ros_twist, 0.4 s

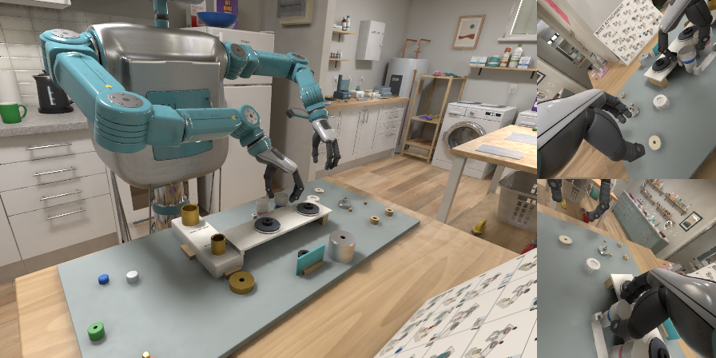R 430 110 87, 2 2 -100, 84 53 3, 41, tips 15 19 124, 24 75 125, 6 75 125. L 397 342 122, 2 0 -100, -97 26 -2, 52, tips 15 -13 124, 24 -80 125, 6 -80 126. Base. Camera 898 -439 436, -63 67 -39, 71 70 5

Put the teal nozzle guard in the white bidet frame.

right_twist: {linear: {x: -0.001, y: 0.000, z: 0.048}, angular: {x: 0.00, y: 0.00, z: 0.00}}
right_gripper: {position: 0.042}
right_thumb: {thumb_x: 0.000, thumb_y: 0.000, thumb_z: 0.000}
right_index: {index_x: 0.000, index_y: 0.000, index_z: 0.000}
right_middle: {middle_x: 0.000, middle_y: 0.000, middle_z: 0.000}
left_twist: {linear: {x: 0.000, y: 0.000, z: 0.000}, angular: {x: 0.00, y: 0.00, z: 0.00}}
left_gripper: {position: 0.052}
left_thumb: {thumb_x: 0.000, thumb_y: 0.000, thumb_z: 0.000}
left_index: {index_x: 0.000, index_y: 0.000, index_z: 0.000}
left_middle: {middle_x: 0.000, middle_y: 0.000, middle_z: 0.000}
cmd_vel: {linear: {x: 0.000, y: 0.000}, angular: {z: 0.000}}
